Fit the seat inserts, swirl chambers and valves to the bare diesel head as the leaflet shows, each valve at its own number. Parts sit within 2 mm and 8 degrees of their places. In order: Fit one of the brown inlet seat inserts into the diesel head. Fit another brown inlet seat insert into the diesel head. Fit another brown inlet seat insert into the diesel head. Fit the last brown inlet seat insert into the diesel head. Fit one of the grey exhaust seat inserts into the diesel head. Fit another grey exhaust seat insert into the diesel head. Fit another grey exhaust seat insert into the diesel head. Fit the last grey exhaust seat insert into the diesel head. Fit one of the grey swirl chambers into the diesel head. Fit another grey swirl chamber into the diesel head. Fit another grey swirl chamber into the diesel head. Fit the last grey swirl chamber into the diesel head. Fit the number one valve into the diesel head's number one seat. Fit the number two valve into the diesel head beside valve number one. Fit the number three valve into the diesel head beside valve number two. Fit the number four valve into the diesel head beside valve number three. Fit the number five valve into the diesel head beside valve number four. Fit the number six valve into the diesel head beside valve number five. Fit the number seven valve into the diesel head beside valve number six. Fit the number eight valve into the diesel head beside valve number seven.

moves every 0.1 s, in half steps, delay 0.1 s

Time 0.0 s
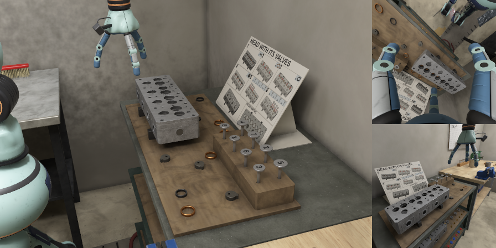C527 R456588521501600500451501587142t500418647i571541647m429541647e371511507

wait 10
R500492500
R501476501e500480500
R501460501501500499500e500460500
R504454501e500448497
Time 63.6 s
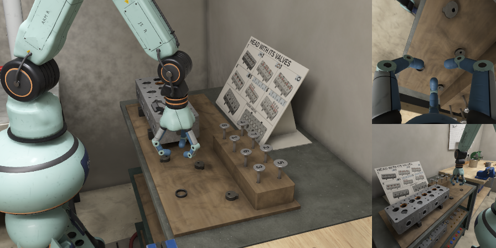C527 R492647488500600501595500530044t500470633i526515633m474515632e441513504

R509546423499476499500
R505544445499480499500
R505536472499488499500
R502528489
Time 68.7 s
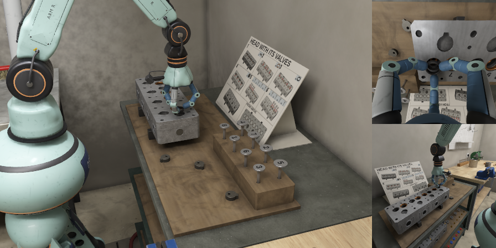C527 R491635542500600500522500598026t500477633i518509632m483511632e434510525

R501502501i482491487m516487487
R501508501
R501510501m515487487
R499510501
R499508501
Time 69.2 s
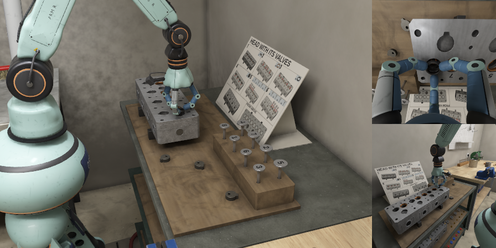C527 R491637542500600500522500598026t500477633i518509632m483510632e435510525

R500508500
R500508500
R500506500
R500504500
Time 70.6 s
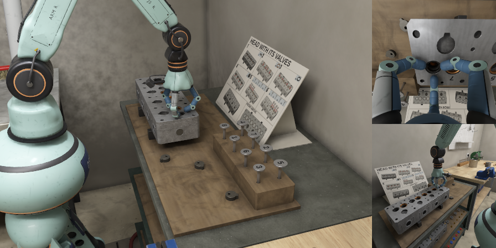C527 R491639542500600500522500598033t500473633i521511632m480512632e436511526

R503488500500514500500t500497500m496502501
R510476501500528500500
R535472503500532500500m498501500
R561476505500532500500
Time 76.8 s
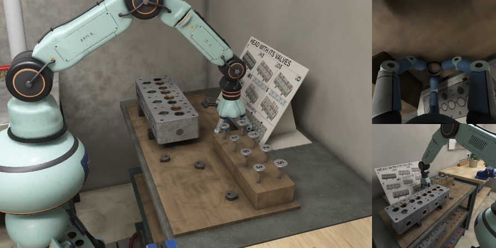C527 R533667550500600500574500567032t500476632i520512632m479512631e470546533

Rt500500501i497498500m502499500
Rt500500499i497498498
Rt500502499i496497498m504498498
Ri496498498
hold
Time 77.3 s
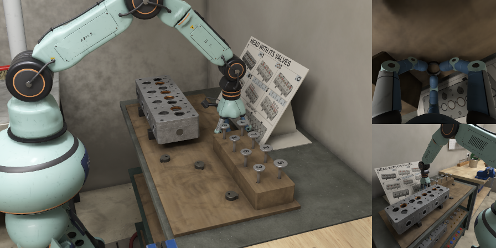C527 R533666550501600500574499567027t500478632i518510631m482510631e470546533

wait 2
R500500500
R500494500
R500488500
R497476503i496498498
R492464506500498503500t500503498i495497498m504497498
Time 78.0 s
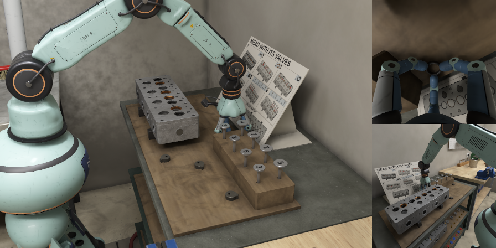C527 R533665550501600500574499567026t500478632i518510631m482510631e469545533

R481450515499486501500t500504498i494497497m505497497
R465440525500472500500m506496497
R450434539500466500500t500505497i493496496m506496496
R439434547500466500500t500506497i492496495m507495496
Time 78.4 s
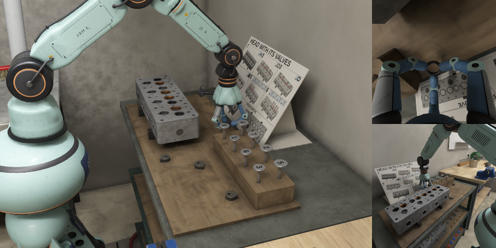C527 R529655553500600500566500575026t500478632i518510632m482510631e464537534

R431438556501466501500m508495495
R427442558500466503500t500507496i490495494
R423446559499466501500m509494494
R423450559500466500500t500508495i489494493
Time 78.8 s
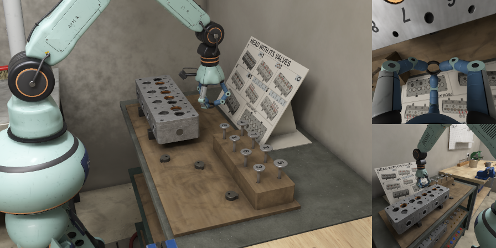C527 R515641565500600500545500589026t500478632i518510632m482510631e451525537

R421456561501466501500m510493493
R420460562500466503500t500509495i488494492m511493493
R419464564500466503500i487493491m512492492
R420470565501466501500t500510494
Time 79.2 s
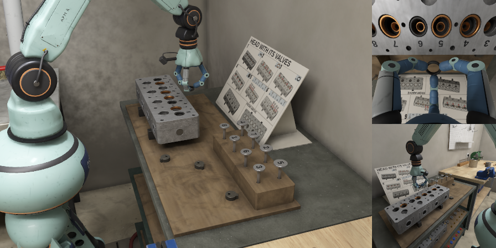C527 R497631579501600500520500598026t500478632i518510632m482510631e438517540

R417480565501466501500i486493491m513491491
R419494564499466501500t500511493i485492490m513491490
R438516549499468501500
R456532535501468501500t500512492i484492488m515490489
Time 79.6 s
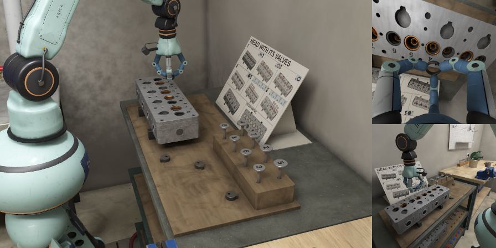C527 R480626594501600500494500600026t500478632i518510632m482510632e429513544

R478536518501480501500
R493530504t500513492i483491488m516489488
R500520500t500514491i482490486m516489487
R501512499
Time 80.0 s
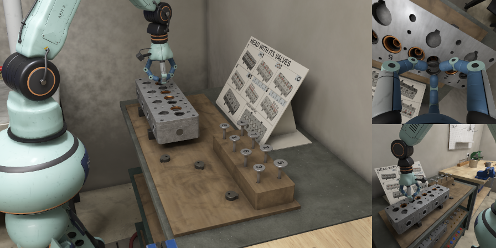C527 R474633599500600500479500598026t500478632i518510632m482510632e429515549

Ri481490485m518488486
R500502500t500515490i480490485
hold
hold
R501504501
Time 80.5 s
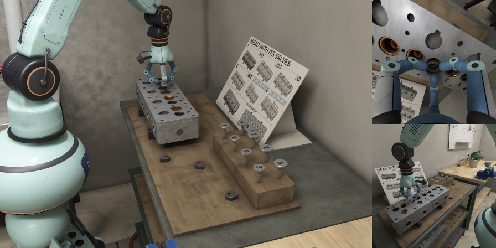C527 R474635599500600500479500598026t500478632i518510632m482510632e430515549

R501510501
R500512500
R500510500
R500510500
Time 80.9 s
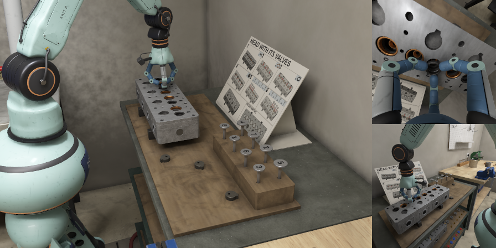C527 R474637599500600500479500598026t500478632i518510632m482510632e431516550

R500510500i481490486m517488486
R500508500
R500506500
hold
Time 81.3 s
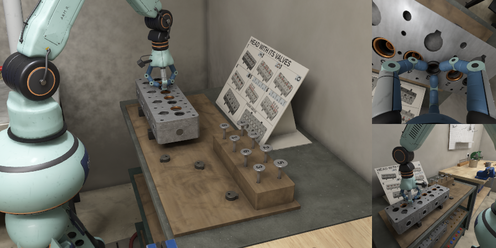C527 R474639599500600500479500598026t500478632i518510632m482510632e432517551

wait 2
Rt500512492i484491489m515489489
R500498500t500505497i493496496m507495496
Rt500499500i501500500m499500500
Rt500497500i502502500m498501500
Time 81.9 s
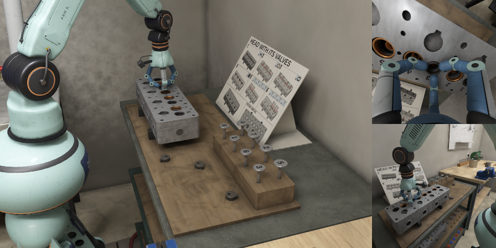C527 R474639599500600500479500598026t500478632i518510632m482510632e432517551

Rt500495500i504503500m496502500
Rt500496500i504503500m496503500
hold
R500498500500502500500t500496500i505503500m495503500
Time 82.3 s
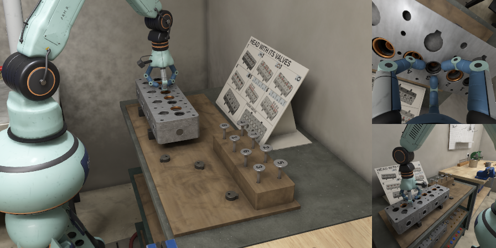C527 R474639599500600500479500598034t500473632i521512632m479512632e432517551

R501486499500510500500i505503501m495503501
R503474494500518500500
R509462473500522500500
R517456450500522500500
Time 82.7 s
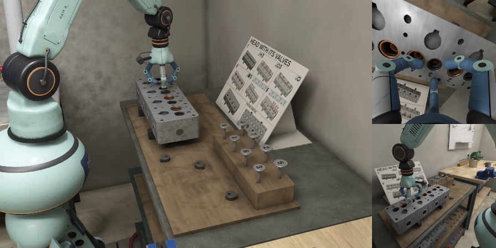C527 R474635597500600500488500599044t500470632i526515633m474515632e431516549

R527460427500522500500
R535470407500522500500
R538480398499522501500
R538488398499522501500
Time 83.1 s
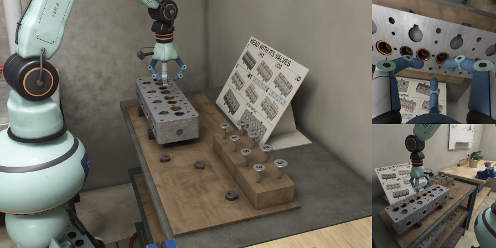C527 R481627580500600501505499600045t500469632i526515633m474515633e428510538

R540494398500524500500
R540500395499524499500
R539504397497522500500
R539510397497522500500
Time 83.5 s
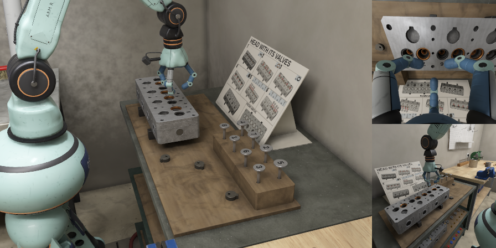C527 R489626557500600501523499597045t500469632i526515633m474515633e428507529

R539516400499522499500
R539520400499522499500
R540526398497524500500
R539532400497524500500
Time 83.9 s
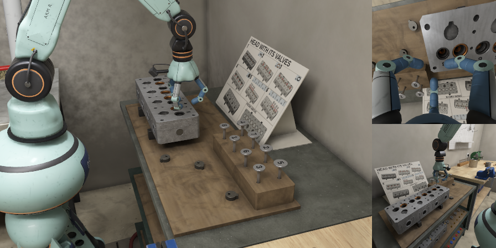C527 R496629534500600501539499592045t500469632i526515633m474515633e432508522

R536542405499522499500
R535552410499522499500
R531568423499522499500
R525582438499522499500
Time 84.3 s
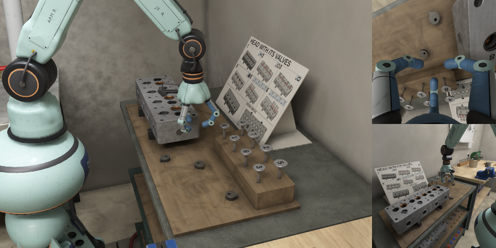C527 R504639513500600501555499583045t500469632i526515633m474515633e442513515

R514580464497522500500
R507570487497522500500
R501550499499514499500
R499530501
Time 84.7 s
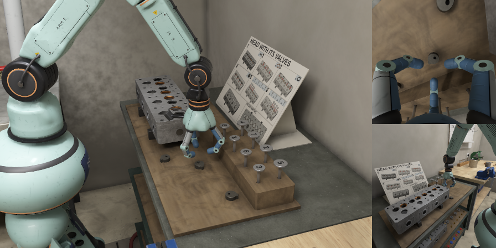C527 R506656506499600500568500574045t500469632i526515633m474515633e454523511

R499518501
R500510500
hold
hold
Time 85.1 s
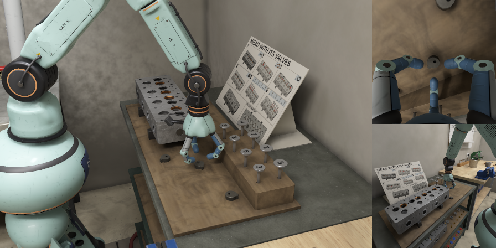C527 R506659506500600500568500573045t500469632i526515633m474515633e456525511

hold
R500512500
R500524500t500503500i497498500m503498500
R499530499
R499528499t500509500i492495500m508495500
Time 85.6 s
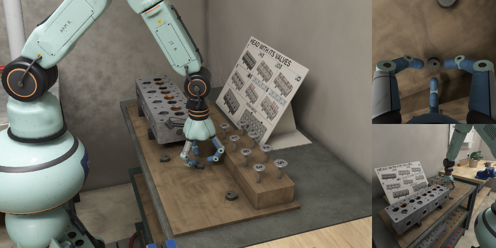C527 R506662506500600500568500573042t500471632i525514633m475515633e458527511

R500520500t500503500i497498499m503498499
R500512500t500508497i489494494m511494494
Rt500502500i495498500m504498500
Rt500502501i499500501
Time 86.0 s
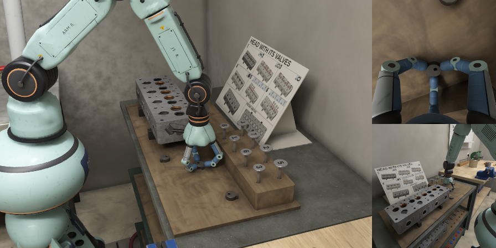C527 R506666506500600500568500573027t500478631i518510631m482510630e461529510

R500500500t500502499i494497498m505497498
Rt500510493i485491488m515491488
Rt500517488i477487479m523487479
Rt500516489i478488481m522488481
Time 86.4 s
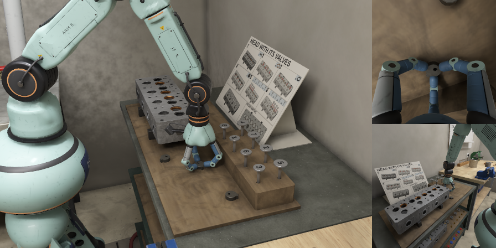C527 R506666506500600500568500573025t500478631i517510631m483510631e461530510

Ri479488482m522488482
Rt500515490
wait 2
R500494500500510500500
R500486500500520500500
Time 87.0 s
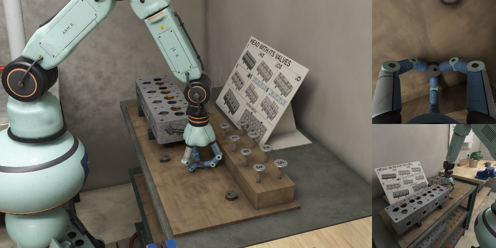C527 R506666506500600500568500573025t500479631i517510631m483510631e461530510

R500474500500528500500
R500462500500532500500
R500442500500534500500
R497428503500534500500
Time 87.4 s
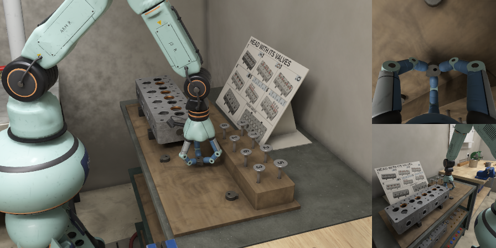C527 R506661506500600500581500558025t500479631i517510631m483510631e457526511

R488418522500534500500
R479416543499534501500
R468428563499534501500
R463444578501532501500
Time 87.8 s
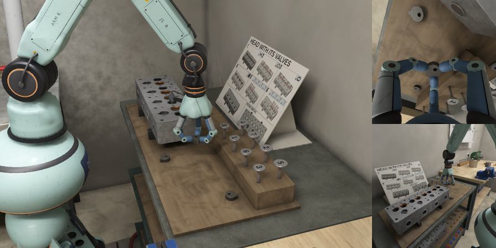C527 R504643511501600500594500535025t500479631i517510631m483510631e445516513

R459456588501532501500
R456464591500534503500
R455472592500534503500
R457476593501534501500
